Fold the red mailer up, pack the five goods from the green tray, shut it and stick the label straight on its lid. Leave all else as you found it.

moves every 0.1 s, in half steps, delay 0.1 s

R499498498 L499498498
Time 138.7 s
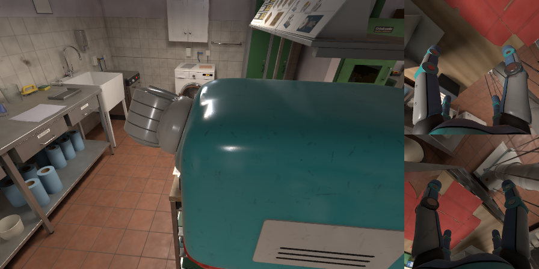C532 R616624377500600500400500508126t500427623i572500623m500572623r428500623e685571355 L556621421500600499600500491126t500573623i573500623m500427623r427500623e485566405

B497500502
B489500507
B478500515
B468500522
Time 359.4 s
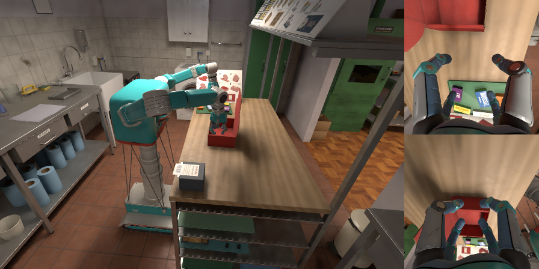C532 R531625470510597523437488577042t500472624i528500623m500528623r472500623e466565417 L532623585514598490423505437095t500554623i554500623m500446623r446500623e496591651

L509484606498500513500
L508482604496502511500
L505482604498502510500
L506482605498500510500
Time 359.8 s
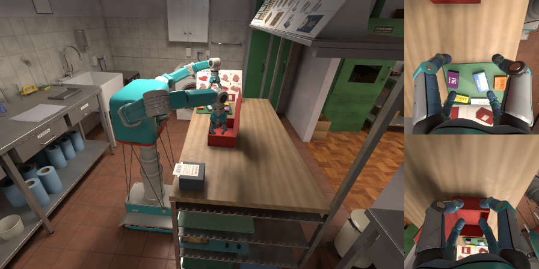C532 R531625470510597523437488577042t500472624i528500623m500528623r472500623e466565417 L534619608505599487422496437095t500554623i554500623m500446623r446500623e485590662

L508482604498500510500
L505486583498500510500
L501492541
hold
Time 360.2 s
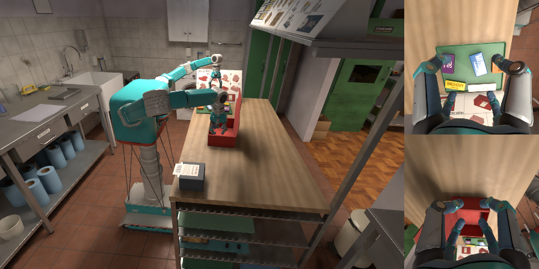C532 R531625470510597523437488577042t500472624i528500623m500528623r472500623e466565417 L536617627498599485423489438095t500554623i554500623m500446623r446500623e478590668

L499498498502500499500
hold
L493514504503494500500t500503500i504500500m500496500r496500500
L485548510507482499500
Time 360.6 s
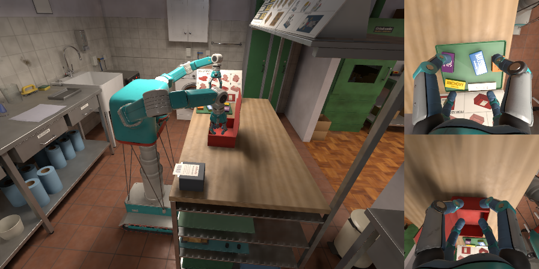C532 R531625470510597523437488577042t500472624i528500623m500528623r472500623e466565417 L536617628498599486423490437095t500554623i554500623m500446623r446500623e477590668

L477574517510476499500t500503500m500497500
L474582519511472501500
L476582518511472501500e472504516
L477582517513472500500
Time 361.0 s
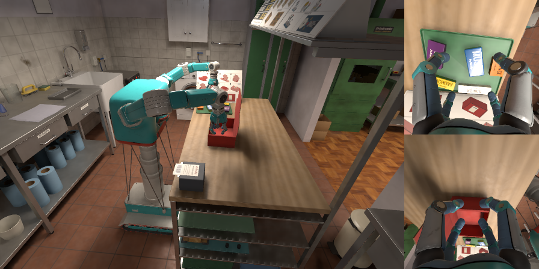C532 R531625470510597523437488577042t500472624i528500623m500528623r472500623e466565417 L531634631500600494436495423101t500557623i557500623m500443623r443500623e471592672

L481564514510478499500
L488532508504490502500
hold
L499496498500500500500
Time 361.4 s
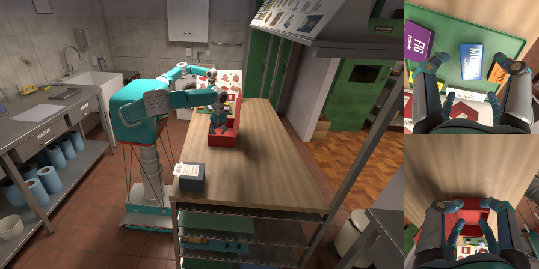C532 R531625470510597523437488577042t500472624i528500623m500528623r472500623e466565417 L528645634500600500447499416102t500558623i557500623m500443623r443500623e468593674

hold
L500514500
L500548500
L500568500
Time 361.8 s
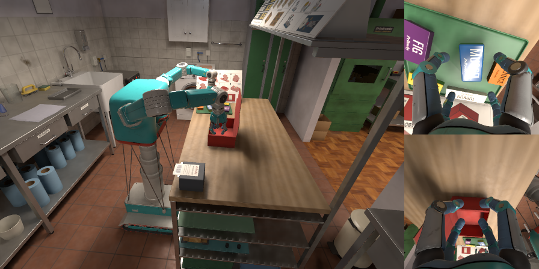C532 R531625470510597523437488577042t500472624i528500623m500528623r472500623e466565417 L528648634500600500447500415102t500558623i558500623m500443623r443500623e468594674

L500564500
L499550498
L497532500
L498518501
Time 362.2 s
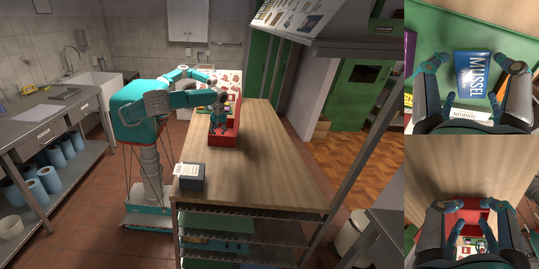C532 R531625470510597523437488577042t500472624i528500623m500528623r472500623e466565417 L529661633500600499447499416102t500558623i558500623m500443623r443500623e469598674

hold
hold
hold
Lt500490500i493500500m500508500r507500500
Lt500486500i488500500m500512500r511500500
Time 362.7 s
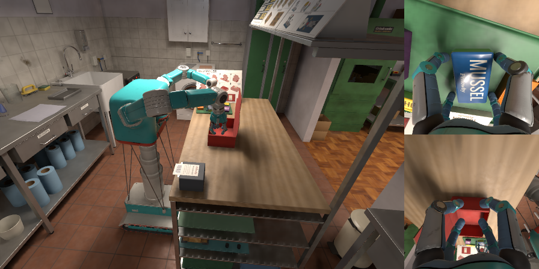C532 R531625470510597523437488577042t500472624i528500623m500528623r472500623e466565417 L529663634500600499447499416101t500557623i557500623m500443623r443500623e469599675

Lm500512500r511500500
Lt500503500i488500500m500511500r511500500
Lt500502500i493500500m500507500r507500500
Lt500493499i483500498m500516498r516500498
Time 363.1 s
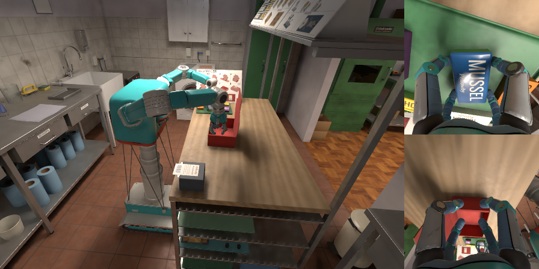C532 R531625470510597523437488577042t500472624i528500623m500528623r472500623e466565417 L529663634500600499447499416084t500550623i548500623m500453623r451500623e469599675

Lt500482498i477500496m500523496r525500496
Lm500523496
Li479501497r525501496
Li479501497r524501496
Li479501497r524501496
Li479502496r524502496
Li479502496m499523496r524502496
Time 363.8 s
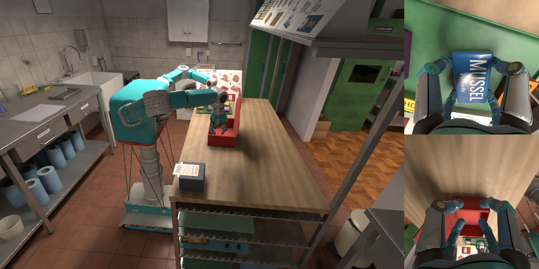C532 R531625470510597523437488577042t500472624i528500623m500528623r472500623e466565417 L529663634500600499447499415080t500548623i545500623m500454623r453500623e469599675

L499484498i479502496m499523496r524502496
L499460498i479502496m499522496r524502496
L501432492i479502496m499522496r524502496
L503412473500502500500i479503496m499522496r524503496
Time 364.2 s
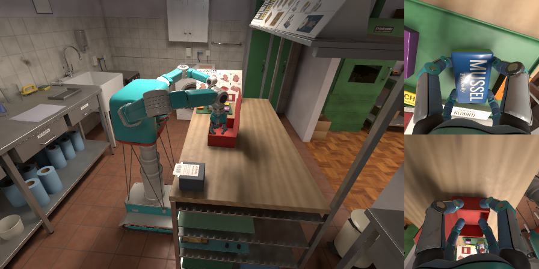C532 R531625470510597523437488577042t500472624i528500623m500528623r472500623e466565417 L529657633500600499447499416080t500548623i545500623m500454623r453500623e469598675

L508416448500506500500i480503496m499522496r524503496
L513438423500508500500i480503496m499522496r524503496
L516460405500510500500i480503497m498522496r524503496
L517476398500510500500i480504497m498522496r524504496e570508450
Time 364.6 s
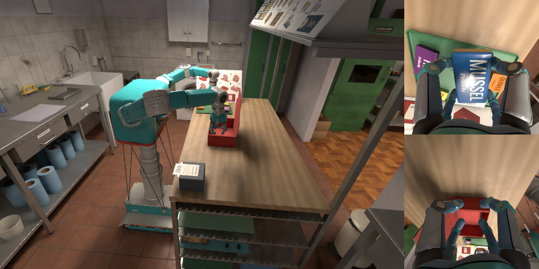C532 R531625470510597523437488577042t500472624i528500623m500528623r472500623e466565417 L531642620500600499442500418080t500548623i545500623m500454623r453500623e476596670

L518482395500508500500i480504497m498522496r524504496e571506441
L518484395500508500500i480504496m498522496r524504496e569506436
L518486395500510500500i479504496m498522496r524504496e565504428
L516486396499510498500i479505496m498522496r524504496
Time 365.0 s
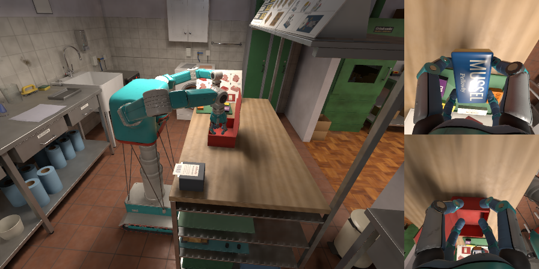C532 R531625470510597523437488577042t500472624i528500623m500528623r472500623e466565417 L535639597500600500437499423080t500548623i545500623m500454623r453500623e492598657

L515488395499510498500i480505497m498522496r524505496
L512488395499510498500i480505496m498522496r524505496
L509490394500510500500i480505496m498522496r524505495
L506494394500510500500i480505496m498522496r524505495
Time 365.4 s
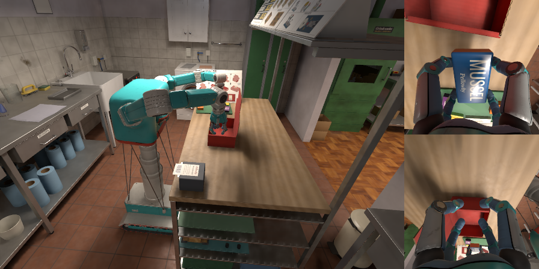C532 R531625470510597523437488577042t500472624i528500623m500528623r472500623e466565417 L538637573500600499431499428080t500548623i545500623m500454623r453500623e504598639

L505496393499508498500i480505497m497522497r524505496
L504498394499508498500i480505497m497522496r524505496
L504500394500510500500i480505497m497521497r524505496
L502500392502510499500i480506497m497521497r524505496
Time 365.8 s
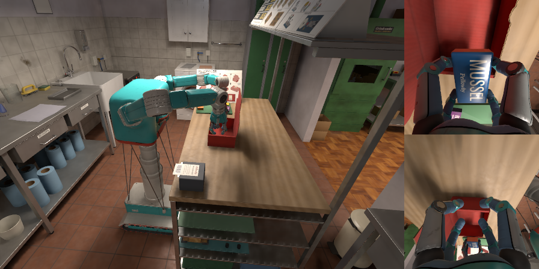C532 R531625470510597523437488577042t500472624i528500623m500528623r472500623e466565417 L540637549499600499426499433080t500548623i545500623m500454623r453500623e511597618

L501500394500508497500i480506496m497521496r524506495
L502500395499506498500i480506496m497521496r525506495
L502500395t500484498i480506496m497521496r525506495
L502500392i480506497m497521497r525506496
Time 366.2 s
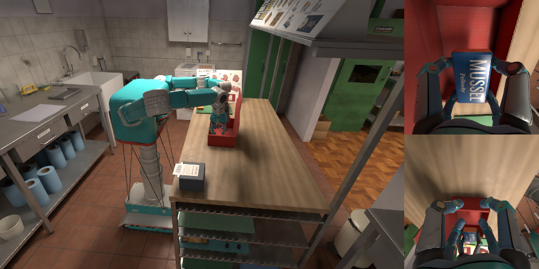C532 R531625470510597523437488577042t500472624i528500623m500528623r472500623e466565417 L541638526499600500423499437080t500548623i545500623m500454623r453500623e511596594

L502500414i480506497m497521497r525506496
L499498459i480506497m497521497r525506496
L499496493i480506497m497520497r525506496
Li480506497m497520497r525506496
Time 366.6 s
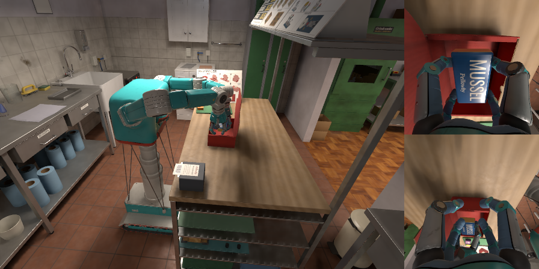C532 R531625470510597523437488577042t500472624i528500623m500528623r472500623e466565417 L541639511500600500423500437080t500548623i545500623m500454623r453500623e505595574

Li480506497m497520497r525506496
L497516503i480507497m497520497r525506496
L499556511i481507497m497520497r525507496
L499586514t500483498i481507497m497520497r525507496
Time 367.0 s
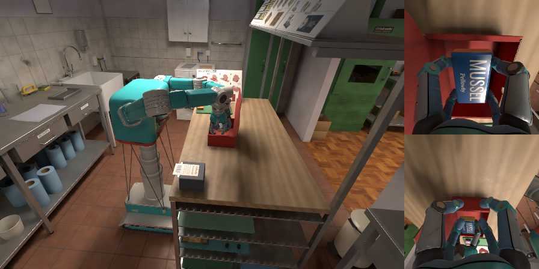C532 R531625470510597523437488577042t500472624i528500623m500528623r472500623e466565417 L541642512500600500423500437080t500548623i545500623m500454623r453500623e506596575

L498592510i481507497m497520497r525507496
L497576505i481507497m497520497r525507495
L497548503i481507497m497519497r525507495
L497524500i481507497m497519497r525507495
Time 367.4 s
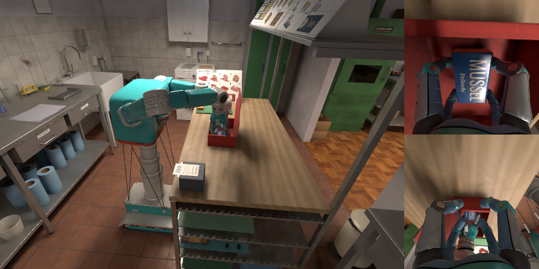C532 R531625470510597523437488577042t500472624i528500623m500528623r472500623e466565417 L541661514500600500423500437080t500547623i545500623m500454623r453500623e508606578

L497508500i481507497m497519497r526507495
Li481507497m496519497r526507495
Li481507497m496519497r526507495
Li481508497m496519497r526507495
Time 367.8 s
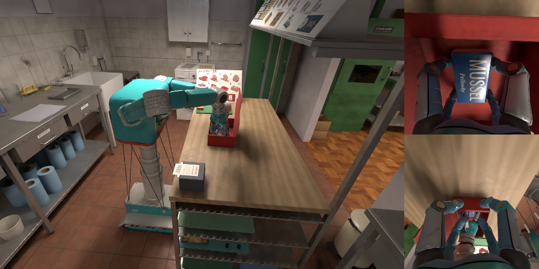C532 R531625470510597523437488577042t500472624i528500623m500528623r472500623e466565417 L541663514500600499423500437080t500547623i546500623m500454623r453500623e508608578

Lt500490499i489503499m498511499r515503499
Lt500499500i499500500m500501500r501500500
Lt500501500i501500500m500499500r499500500
Lt500503500i502500500m500498500r498500500
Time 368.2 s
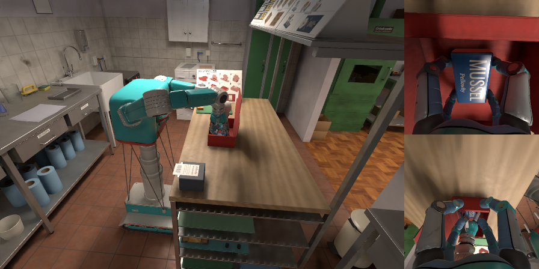C532 R531625470510597523437488577042t500472624i528500623m500528623r472500623e466565417 L541663514500600499423499437082t500549623i547500623m500453623r452500623e508608578

Lt500503500i503500500m500497500r497500500
Lt500505500i507500500m500494500r495500500
Lt500505500i507500500m500493500r495500500
Lt500502500i505500500m500495500r497500500
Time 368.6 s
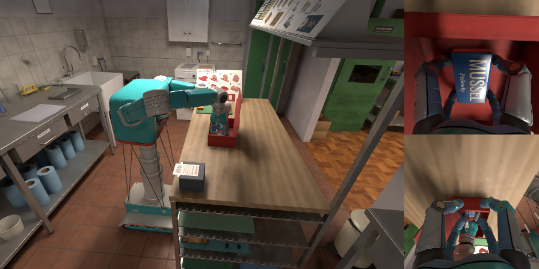C532 R531625470510597523437488577042t500472624i528500623m500528623r472500623e466565417 L541663514500600500423500437091t500553623i551500623m500449623r448500623e508608578

Li501500500m500498500r499500500
hold
Lm500501500
hold
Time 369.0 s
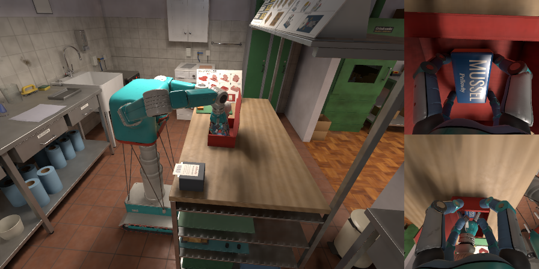C532 R531625470510597523437488577042t500472624i528500623m500528623r472500623e466565417 L541663514500600500423500437095t500554623i554500623m500446623r446500623e508608578

L500476500
L499434498
L498400501
R497496500 L498392507
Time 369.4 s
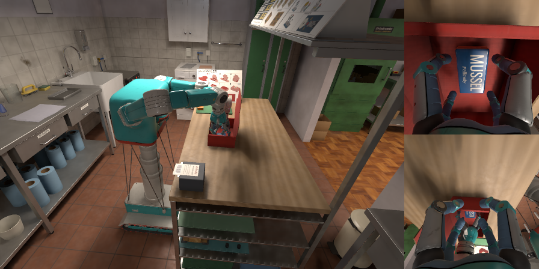C532 R531625470510597523437488577042t500472624i528500623m500528623r472500623e466565417 L541654513500600499423500437094t500554623i554500623m500446623r446500623e508605578

L496410530
L495446565
L494474595
L494488606
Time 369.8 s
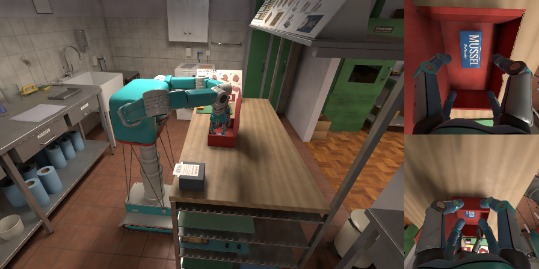C532 R531625470510597523437488577042t500472624i528500623m500528623r472500623e466565417 L541638523500600499423500437094t500554623i554500623m500446623r446500623e509595586

L494492606500498500500
L495492605e499514603
L494492606501498502500e493510599
L494494606
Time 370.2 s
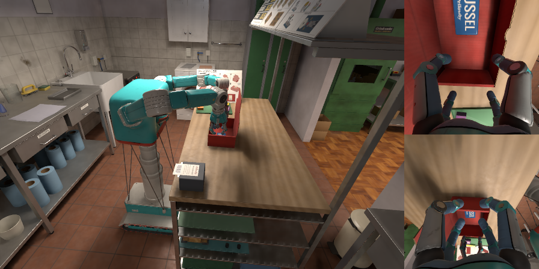C532 R531625470510597523437488577042t500472624i528500623m500528623r472500623e466565417 L540637547501600499423500436094t500554623i554500623m500446623r446500623e512596610

L492492604
L492494604500498500500
L490498604
L488502605
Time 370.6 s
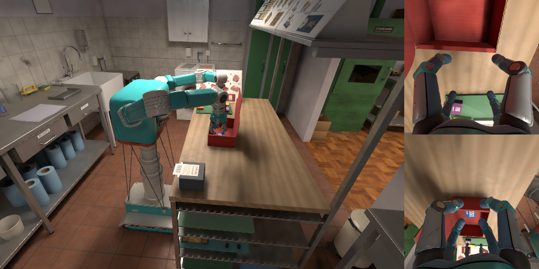C532 R531625470510597523437488577042t500472624i528500623m500528623r472500623e466566417 L539636571501600499424500435094t500554623i554500623m500446623r446500623e507597632

L487506604501498502500
L485508602
L485510602
L484510604500498500500
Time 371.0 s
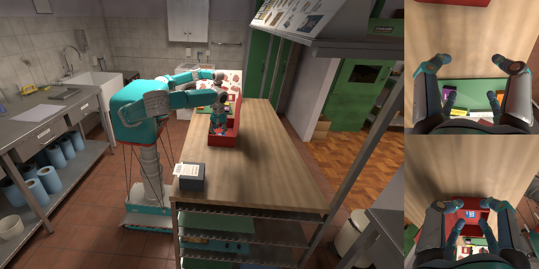C532 R531625470510597523437488577042t500472624i528500623m500528623r472500623e466566417 L536638594500600500425500434094t500554623i554500623m500446623r446500623e497598650

L481510604
L483510602
L484512604
L484512604501498502500
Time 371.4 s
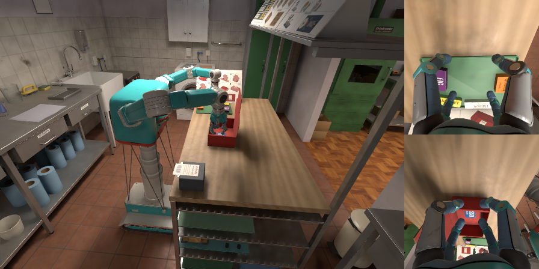C532 R531625470510597523437488577042t500472624i528500623m500528623r472500623e466566417 L533641617500600499425500434094t500554623i554500623m500446623r446500623e483597665

L483512602
L483512602500498500500
L482512605
L482512605
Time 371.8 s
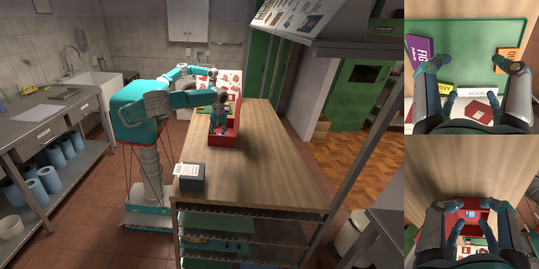C532 R531625470510597523437488577042t500472624i528500623m500528623r472500623e466566417 L530645640500600499426499433094t500554623i554500623m500446623r446500623e468594674

L483512602500498500500
L483512602
L485508584
L491502542
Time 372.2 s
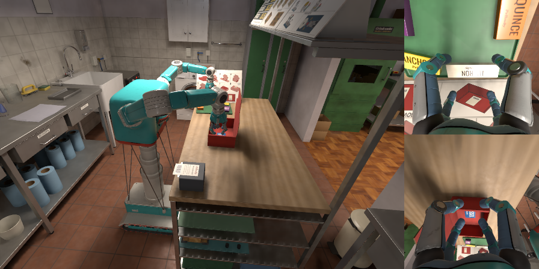C532 R531625470510597523437488577042t500472624i528500623m500528623r472500623e466566417 L526648662500600499427499432094t500554623i554500623m500446623r446500623e456590678

hold
hold
hold
hold
hold
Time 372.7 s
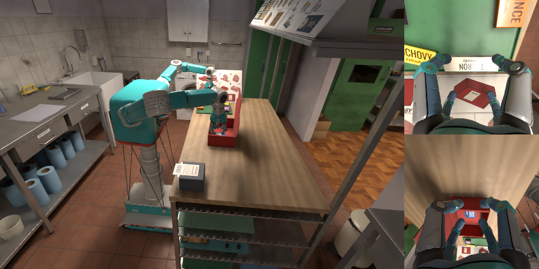C532 R531625470510597523437488577042t500472624i528500623m500528623r472500623e466566417 L526648665500600499427499432094t500554623i554500623m500446623r446500623e455590679

L502498499
hold
hold
hold
L496536498t500495500i495500500m500505500r505500500
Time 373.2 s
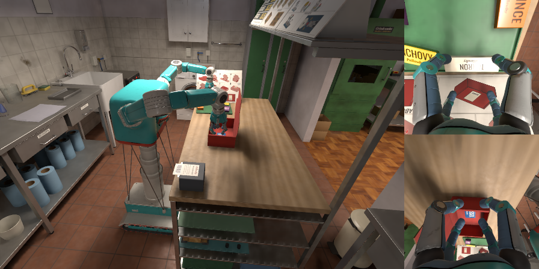C532 R531625470510597523437488577042t500472624i528500623m500528623r472500623e466566417 L526648665500600499427499432094t500554623i554500623m500446623r446500623e455590678

L496572498
L497566497m500505500r505500500
L497538497t500498500i495500500m500505500r505500500
L498514491502500499500i495500500m500505500r505500500
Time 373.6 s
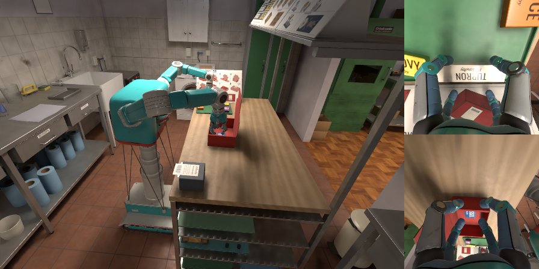C532 R531625470510597523437488577042t500472624i528500623m500528623r472500623e466566417 L526660665500600499427499432086t500550623i550500623m500450623r450500623e456593679

L498502486t500498500e504498499
L497500484t500497500m500502500e506494498
L498502486t500496500m500501500r501500500
L498504486i493500500m500507500r507500500
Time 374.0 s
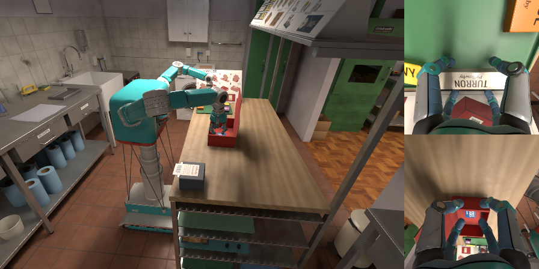C532 R531625470510597523437488577042t500472624i528500623m500528623r472500623e466565417 L526662662500600500427500432080t500548623i545500623m500454623r454500623e457593679

L498508486t500492499i485500498m500516498r516500498
Lt500499500i501500500m500501500r501500500
Lt500501500
Lr494500501
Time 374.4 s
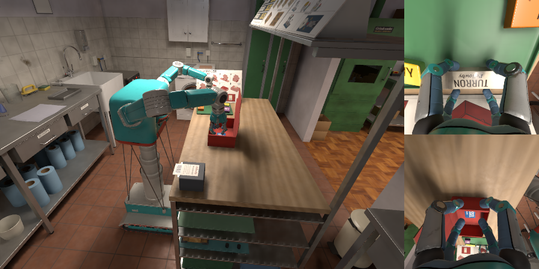C532 R531625470510597523437488577042t500472624i528500623m500528623r472500623e466565417 L526663660501600500427501432069t500542623i537500623m500459623r460500623e457593679

hold
L499500498m500498500r497500500
L500492500498498501500r499500500
L498484501498496501500r501500500
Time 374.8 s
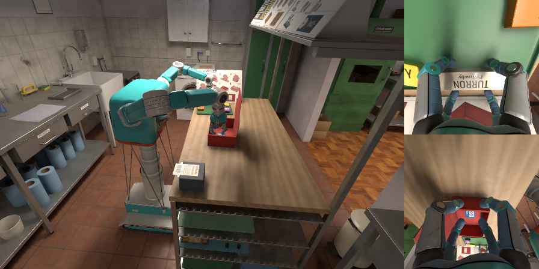C532 R531625470510597523437488577042t500472624i528500623m500528623r472500623e466565417 L526663660500600500427500432077t500545623i545500623m500454623r454500623e457593679

L500486500m500501501
L499492496m500501500
L498496494
L498498494m500501500
